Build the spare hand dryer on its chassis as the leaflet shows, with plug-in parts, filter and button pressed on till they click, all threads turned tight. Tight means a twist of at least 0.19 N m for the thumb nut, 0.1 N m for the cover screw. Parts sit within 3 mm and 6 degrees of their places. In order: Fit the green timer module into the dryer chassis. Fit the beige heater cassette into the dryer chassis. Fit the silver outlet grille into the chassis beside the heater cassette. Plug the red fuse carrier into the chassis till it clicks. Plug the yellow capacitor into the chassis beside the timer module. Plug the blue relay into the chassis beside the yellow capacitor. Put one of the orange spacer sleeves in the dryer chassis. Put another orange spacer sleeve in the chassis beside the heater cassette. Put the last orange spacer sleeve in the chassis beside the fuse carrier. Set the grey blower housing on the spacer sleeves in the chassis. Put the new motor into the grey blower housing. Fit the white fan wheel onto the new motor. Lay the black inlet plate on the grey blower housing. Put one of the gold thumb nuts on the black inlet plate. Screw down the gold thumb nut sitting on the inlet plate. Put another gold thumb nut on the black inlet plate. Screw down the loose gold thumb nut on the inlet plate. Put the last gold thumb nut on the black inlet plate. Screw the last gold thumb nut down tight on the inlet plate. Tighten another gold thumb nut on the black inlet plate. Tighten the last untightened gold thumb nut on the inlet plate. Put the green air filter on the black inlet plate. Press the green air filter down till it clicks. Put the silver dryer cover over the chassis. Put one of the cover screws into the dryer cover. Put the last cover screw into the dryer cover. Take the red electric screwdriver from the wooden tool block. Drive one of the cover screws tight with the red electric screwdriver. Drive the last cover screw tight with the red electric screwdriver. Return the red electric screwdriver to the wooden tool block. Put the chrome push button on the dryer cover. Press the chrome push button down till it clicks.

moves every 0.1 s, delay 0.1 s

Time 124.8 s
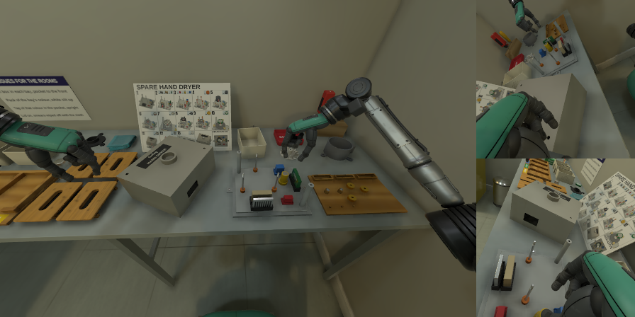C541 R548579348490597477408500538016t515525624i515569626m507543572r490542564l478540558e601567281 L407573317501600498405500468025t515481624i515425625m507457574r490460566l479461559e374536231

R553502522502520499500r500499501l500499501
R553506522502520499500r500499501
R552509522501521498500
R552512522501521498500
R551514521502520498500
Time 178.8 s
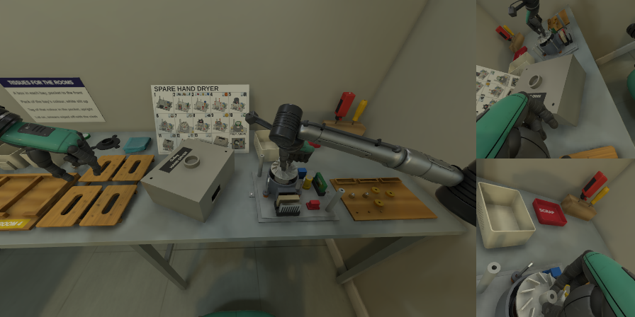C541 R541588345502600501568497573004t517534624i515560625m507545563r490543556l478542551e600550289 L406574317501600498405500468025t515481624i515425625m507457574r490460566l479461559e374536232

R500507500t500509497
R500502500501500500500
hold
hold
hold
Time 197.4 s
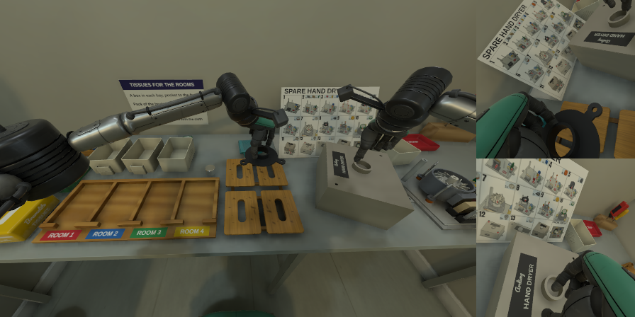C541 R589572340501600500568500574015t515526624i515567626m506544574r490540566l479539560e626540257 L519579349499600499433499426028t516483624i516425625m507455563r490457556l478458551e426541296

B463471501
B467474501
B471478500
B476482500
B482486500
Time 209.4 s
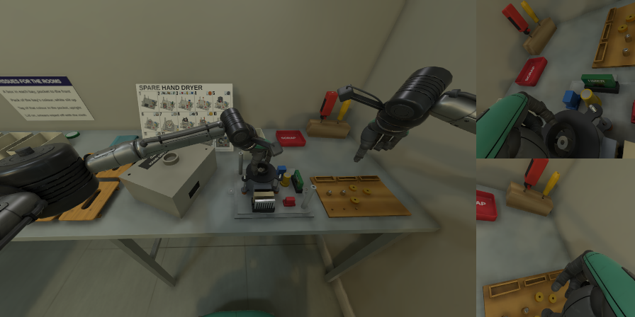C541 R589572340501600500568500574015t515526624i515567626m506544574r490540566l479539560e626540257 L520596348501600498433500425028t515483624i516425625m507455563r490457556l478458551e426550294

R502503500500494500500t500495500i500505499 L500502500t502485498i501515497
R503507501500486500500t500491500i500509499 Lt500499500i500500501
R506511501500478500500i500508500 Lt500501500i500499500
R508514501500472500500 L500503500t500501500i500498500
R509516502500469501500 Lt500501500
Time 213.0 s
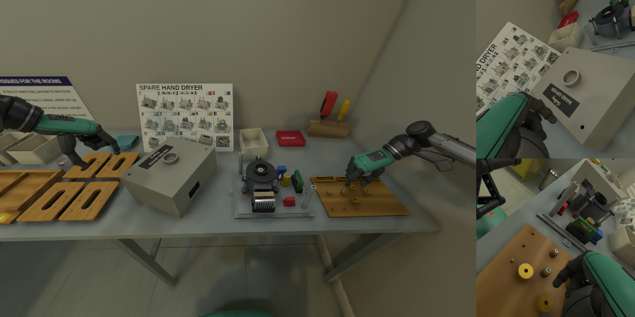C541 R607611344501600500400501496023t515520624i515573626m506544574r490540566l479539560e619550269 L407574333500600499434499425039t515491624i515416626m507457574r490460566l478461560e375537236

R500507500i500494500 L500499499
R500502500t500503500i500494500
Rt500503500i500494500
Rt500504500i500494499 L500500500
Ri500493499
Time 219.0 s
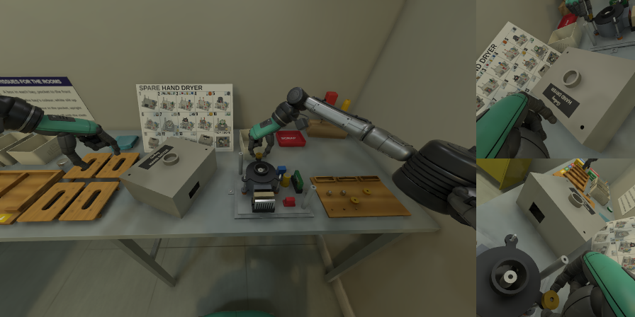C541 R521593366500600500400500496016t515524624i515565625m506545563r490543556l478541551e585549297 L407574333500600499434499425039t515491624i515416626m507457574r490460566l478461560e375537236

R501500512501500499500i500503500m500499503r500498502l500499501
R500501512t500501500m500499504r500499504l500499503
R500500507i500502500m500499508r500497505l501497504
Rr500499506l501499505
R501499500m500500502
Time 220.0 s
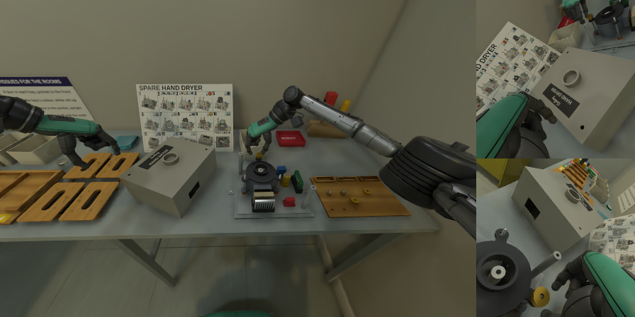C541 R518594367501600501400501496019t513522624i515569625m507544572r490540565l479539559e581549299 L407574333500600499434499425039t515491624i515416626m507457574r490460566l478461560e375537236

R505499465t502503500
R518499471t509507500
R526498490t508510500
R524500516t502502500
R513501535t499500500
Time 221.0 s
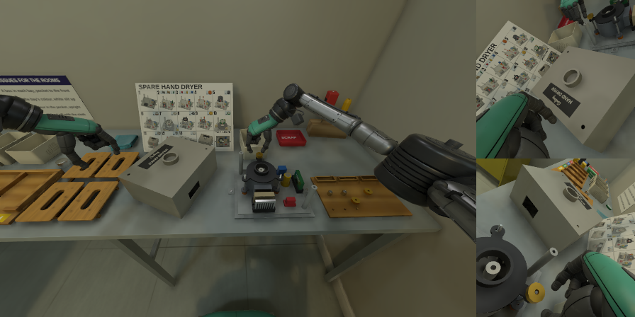C541 R519594369501600500400501496016t515525624i515568625m507544574r490540566l478539559e579548299 L407574333500600499434499425039t515491624i515416626m507457574r490460566l478461560e375537235

R505498460i500501500
R519499471t510505500
R526499492t509509500
R523500517t502502500
R513501535
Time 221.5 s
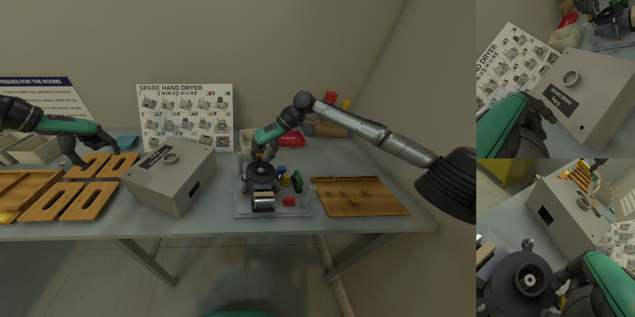C541 R525593360501600502400501496016t517525624i515568625m507544574r490540566l478539559e593549293 L407574333500600499434499425039t515491624i515416626m507457574r490460566l478461560e375537236

R494500537t498499500
R484501535i498493499
R475502509i499491499e480495508
R476499484i500498500e507499498
R490498465e531503488
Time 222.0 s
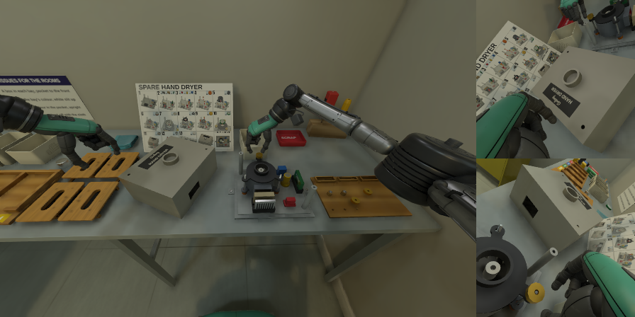C541 R518593368501600501400501496016t515525624i515568625m507544574r490540566l478539559e580547298 L407574333500600499434499425039t515491624i515416626m507457574r490460566l478461560e375537235

R505499460
R518499471t510504500
R526499491t509508499
R523500517t502502500
R513501535
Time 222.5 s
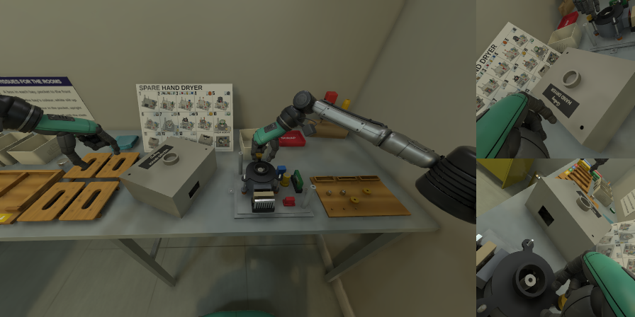C541 R526593361501600501400501496016t517525624i516569625m507544574r490540566l478539559e592549294 L407574333500600499434499425039t515491624i515416626m507457574r490460566l478461560e375537236

R494500537t498500500i499500500
R484501536t499500500
R475502509i499490499
R475499484i500498500e508500496
R489498465e531501488
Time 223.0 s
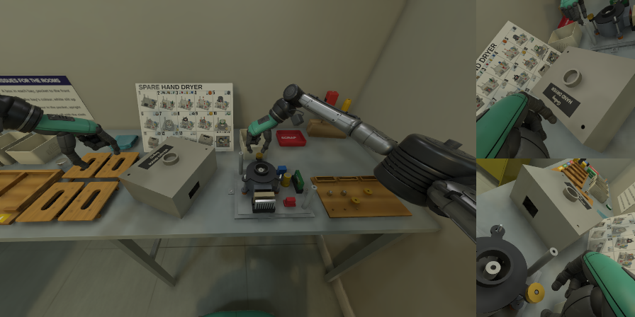C541 R518594368501600501400501496016t515525624i515568625m507544574r490540566l478539559e580548298 L407574333500600499434499425039t515491624i515416626m507457574r490460566l478461560e375537235

R505498460i500501500
R519499471t510505500
R526498491t509509500
R523500517t502502500
R513501535t499500500
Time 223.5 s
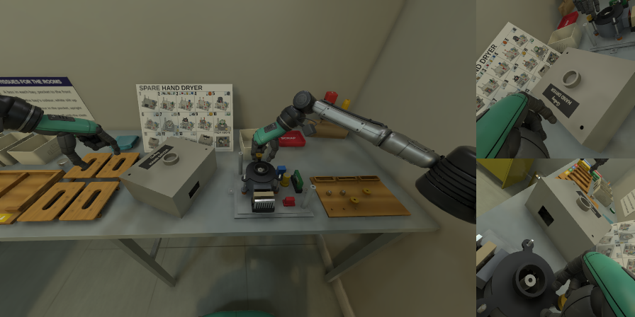C541 R526593359501600502400501496016t517526624i515569625m507544574r490540566l478539559e594549293 L407574333500600499434499425039t515491624i515416626m507457574r490460566l478461560e375537236

R494501537
R484501535i498492499
R475502509i500491499
R476499484i500498500e507500498
R489498465e531502488
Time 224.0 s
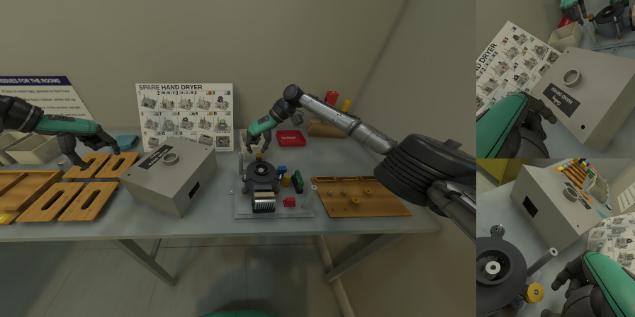C541 R519594369501600500400501496016t515525624i515568625m507544574r490540566l478539559e578548299 L407574333500600499434499425039t515491624i515416626m507457574r490460566l478461560e375537235

R505498460e540503482
R519499471t510504500e534503483
R526499491t510509500e521501489
R523500517t502502500e497499502
R513501535e475496514
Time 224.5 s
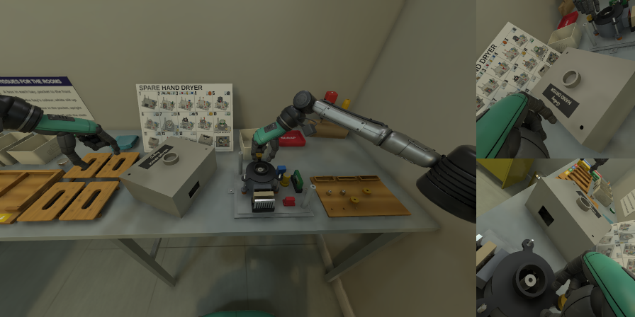C541 R526593361501600501400501496016t517526625i516569626m507544574r490540566l478539559e593549294 L407574333500600499434499425039t515491624i515416626m507457574r490460566l478461560e375537236

R494500537t498499500
R484501535
R475502509i499490498
R475500484i500498499
R489498466
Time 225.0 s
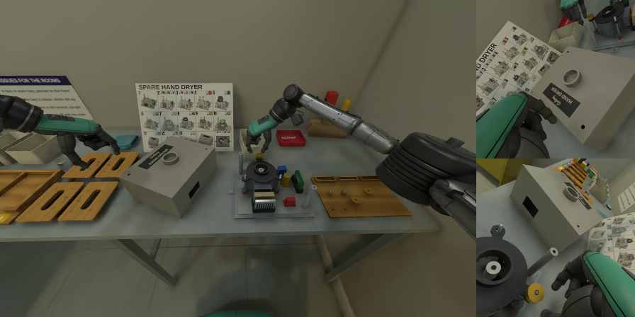C541 R519594369501600500400501496016t515525625i515568625m507544574r490540566l478539559e579547299 L407574333500600499434499425039t515491624i515416626m507457574r490460566l478461560e375537235

R505498460
R519499471t510505500e535501483
R526499491t509509499e521498489
R523499517t502502500e498497502
R513501535e475497514
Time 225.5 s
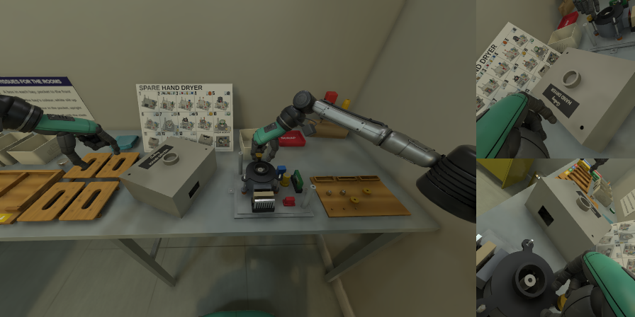C541 R525593359501600502400501496016t516525624i515568625m507544574r490540566l478539559e594549294 L407574333500600499434500425039t515491624i515416626m507457574r490460566l478461560e375537236

R494501537e460496519
R484501535t499500500e458494517
R475501509i499491499
R476500483i499498500
R490498465
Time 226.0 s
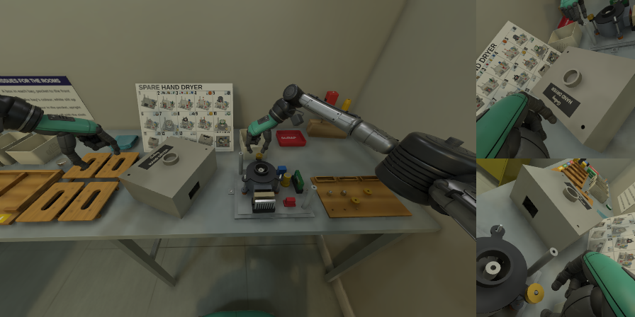C541 R518594368501600501400501496016t515525624i515568625m507544574r490540566l478539559e581548298 L407574333500600499434499425039t515491624i515416626m507457574r490460566l478461560e375537235

R505498461i500501500
R518499471t510505500
R526499491t508508499e521498489
R524499517t502502500
R513500534
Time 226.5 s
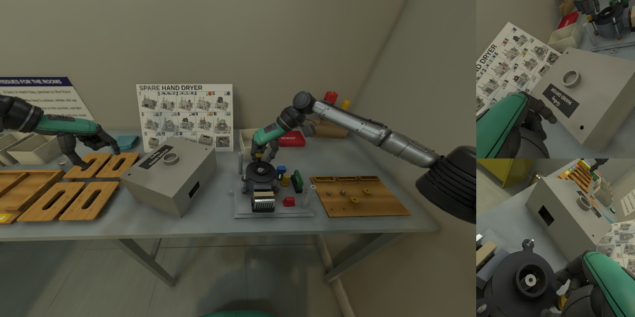C541 R526593361501600501400501496016t516525624i516569625m507544574r490540566l478539559e593548294 L407574333500600499434500425039t515491624i515416626m507457574r490460566l478461560e375537236

R493501532t499499500
R484502526i497491499
R486502512i499489499
Ri500497500
R500498499501500500500i501500500
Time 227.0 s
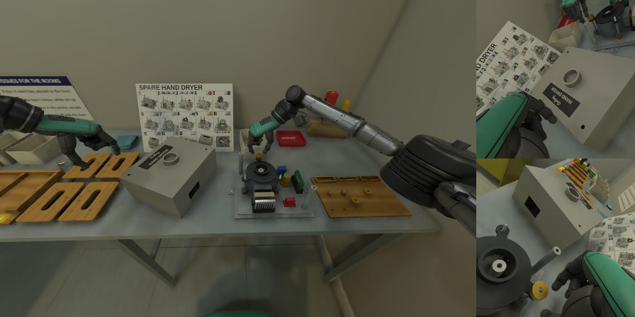C541 R522594370501600500400501496016t515525624i515567625m507544574r490540566l478539559e581548299 L407574333500600499434499425039t515491624i515416626m507457574r490460566l478461560e375537235

Ri500501500
R497500499i500501500
R489500495
R482500487
R491499474e522501491
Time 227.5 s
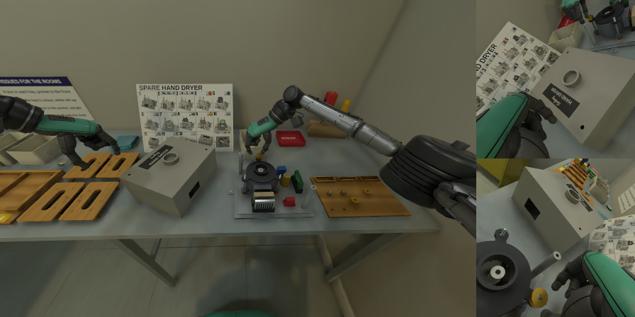C541 R519594368501600501400501496017t515524624i515568625m507544574r490540566l478539559e581548299 L407574333500600499434499425039t515491624i515416626m507457574r490460566l478461560e375537235

R505499464e536501485
R518499471t510507500
R526499490t508510500
R524499517t502503500
R513501534t499500500
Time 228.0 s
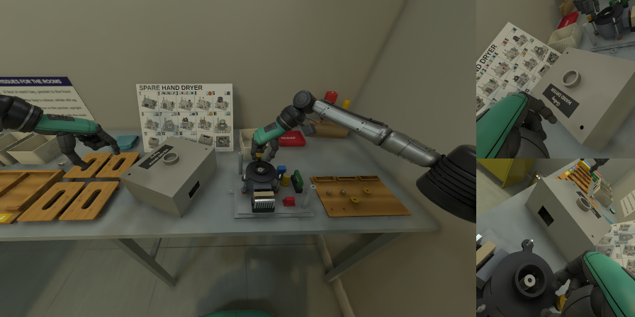C541 R526593359501600502400501496015t517526624i515569625m507544574r490540566l478539559e594549294 L407574333500600499434500425039t515491624i515416626m507457574r490460566l478461560e375537236

R493501531
R484501526i498492499
R486501512i499489499
R495499503i500497500
Ri499500500
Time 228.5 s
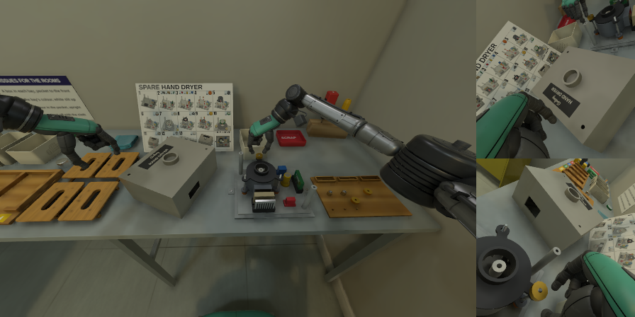C541 R522593369501600501400501495016t515525624i515568625m507544574r490540566l478539559e581548298 L407574333500600499434499425039t515491624i515416626m507457574r490460566l478461560e375537235

hold
Ri500501500
hold
R500500501
R500500501
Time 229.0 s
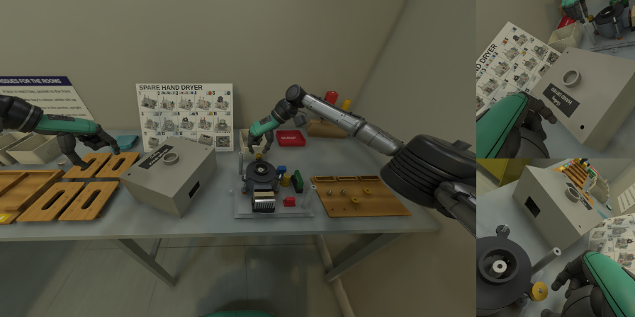C541 R522593370501600501400501496016t515525624i515569626m507544574r490540566l478539559e581548299 L407574333500600499434499425039t515491624i515416626m507457574r490460566l478461560e375537235

hold
hold
hold
R503489498t500494500i500506500
R509479495t500492500i500508500
R525476488e528489490
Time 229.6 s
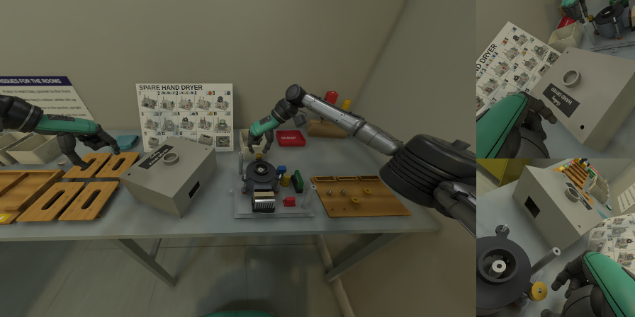C541 R522592370501600501400501495018t515524624i515570626m507544574r490540566l478539559e581547299 L407574333500600499434499425039t515491624i515416626m507457574r490460566l478461560e375537235

R540480480
R550488476
R553497474
R554505474
R553508474e536501467
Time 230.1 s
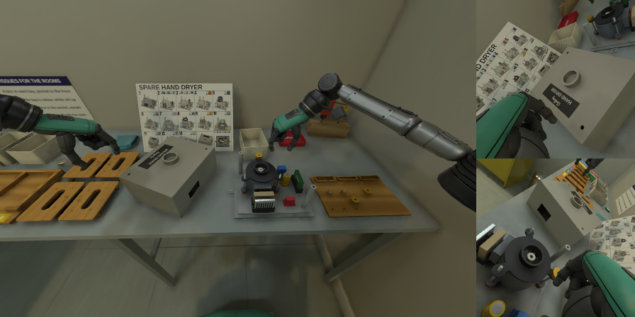C541 R542584360501600502400501496028t515517624i515576626m507544574r490540566l478539559e601545289 L407574333500600499434499425039t515491624i515416626m507457574r490460566l478461560e375537236

R553512474e533498466
R553513474
R552516474
R551517475
R550520476
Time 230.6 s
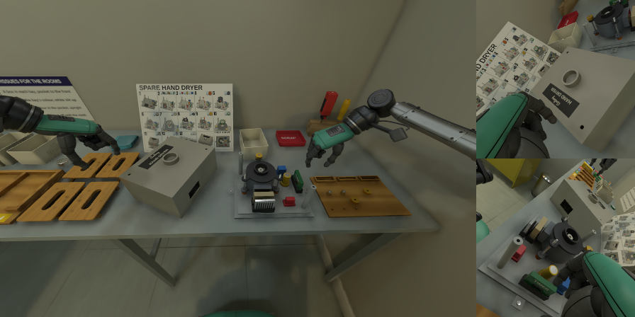C541 R574591345501600502400501496028t515517624i515576626m507544574r490540566l478539559e620545268 L407574333500600499434499425039t515491624i515416626m507457574r490460566l478461560e375537236

R549522477
R547524477
R544525479
R532523485
R519520491
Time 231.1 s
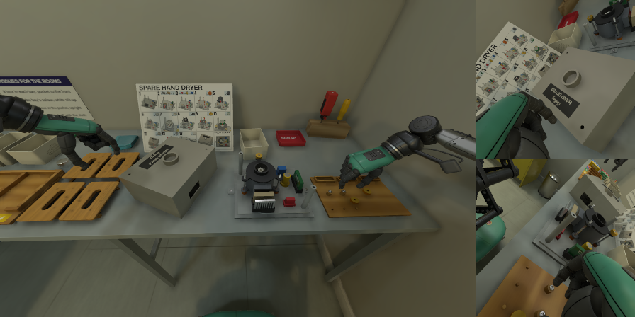C541 R598604334501600501400501496028t515517624i515576626m507544574r490540566l478539559e626545256 L407574333500600499434499425039t515491624i515416626m507457574r490460566l478461560e375537236

R508512496
R502503499500500500500
hold
R500499499
R500501499t500503500i500497500
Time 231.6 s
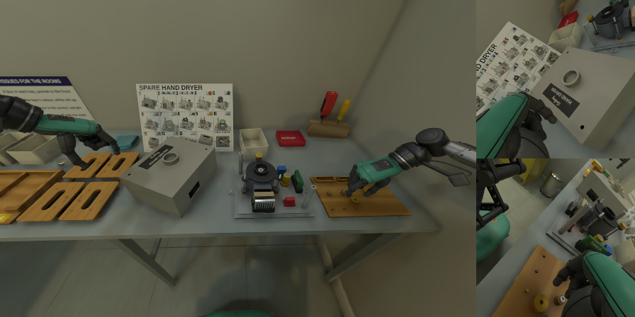C541 R602608332500600501400500495028t515517624i515576626m507544574r490540566l478539559e626546255 L407574333500600499434499425039t515491624i515416626m507457574r490460566l478461560e375537236

R500508499t500506500i500495500
R499514499i500495500
R500515499t500504500i500495500
R500512499t500504500i500495500
R500507499i500495500
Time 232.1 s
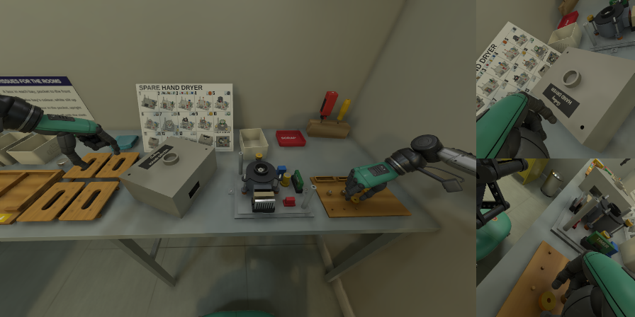C541 R602614332500600501400500495018t515524624i515570626m507544574r490540566l478539559e626547256 L407574333500600499434499425039t515491624i515416626m507457574r490460566l478461560e375537236

Rt500504500i500494500
Rt500504500i500494500
Rt500504500i500494500
Rt500504500i501493500
Rt500502500i500495499
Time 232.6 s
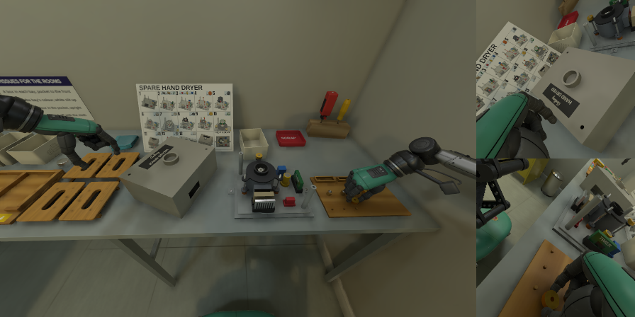C541 R601614332500600501400500495011t515528625i515564626m507544574r490540566l478539559e626547256 L407574333500600499434499425039t515491624i515416626m507457574r490460566l478461560e375537236

Rt500508498i501490497m500500499r500500498l501500499
Rt501514496i502485495m500500497r500500497l501500497
Rt502517495i503484494
Rt501518495i503483494m500500497r500500497l501500497
Rm500500497r500500497l501500498
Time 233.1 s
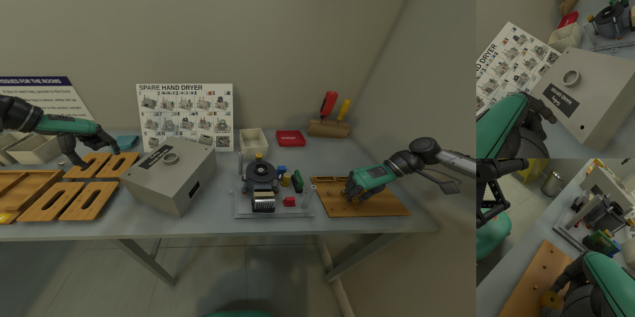C541 R602614332500600501400500495009t515529624i516562626m507544571r490540563l479539557e626547256 L407574333500600499434499425039t515491624i515416626m507457574r490460566l478461560e375537236

R500499499499500500500m500500497l501500498
Rm500500497r500500497l500500498
R500500500
R498498500t502517495m500500497r500501497l500500498
R493490501500501500500
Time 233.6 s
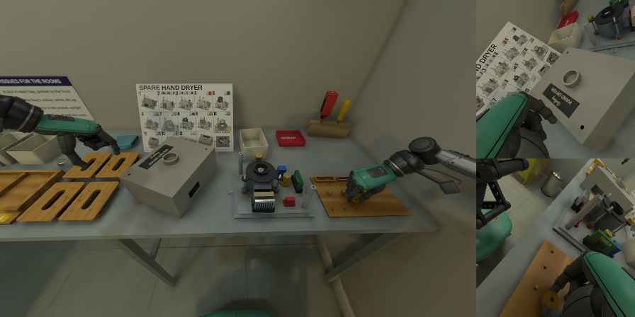C541 R601614331500600500400500495009t515528624i516562626m507544567r491540559l479539553e626547256 L407574333500600499434499425039t515491624i515416626m507457574r490460566l478461560e375537236

R485481502500503500500m500500497l500501498
R469474503500505500500r499501498
R455471504500507500500e502490498
R447471505500509500500m500501499r499501499l500501499
R444474505500509500500
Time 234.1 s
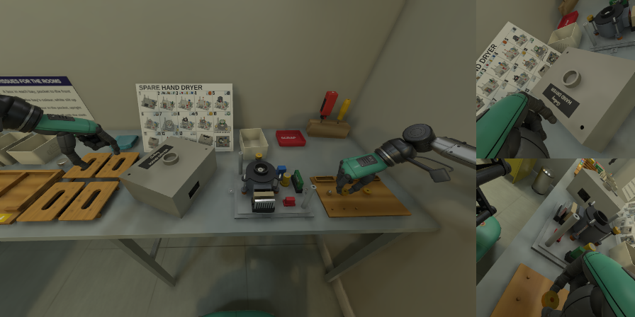C541 R583601333501600500400501506009t515528624i516562626m507544564r490541556l479540551e626544255 L407574333500600499434499425039t515491624i515416626m507457574r490460566l478461560e375537236

R442477505500509500500
R442477505500509501500r500502499l500501500
R442479505500510501500
R442481505500510500500
R441482505500510500500e486500526
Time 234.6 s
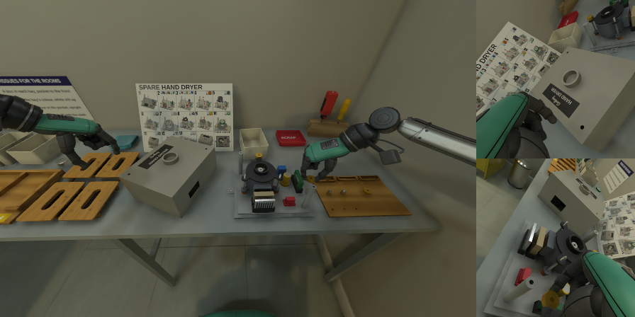C541 R552590336502600500403502523010t515529624i516562626m507545563r490543556l478542551e622545264 L407574333500600499434499425039t515491624i515416626m507457574r490460566l478461560e375537236

R440483505501510501500e483498529
R440486505501510501500
R441490504500509500500
R441494505500509500500
R444500505500509501500
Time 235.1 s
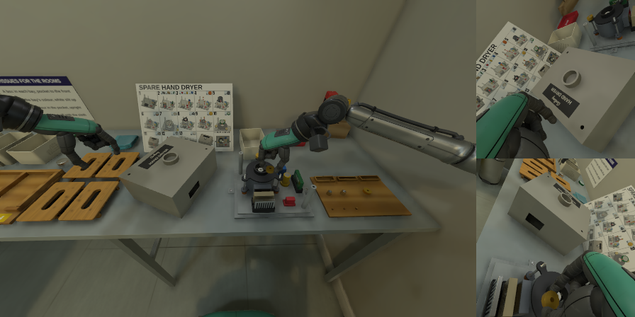C541 R520584339502600501408502540010t515529624i516562626m507545563r490543556l478542551e610545282 L407574333500600499434499425039t515491624i515416626m507457574r490460566l478461560e375537236

R459509503500507501500
R477515502500505500500e486502511
R491511501
hold
R501501499
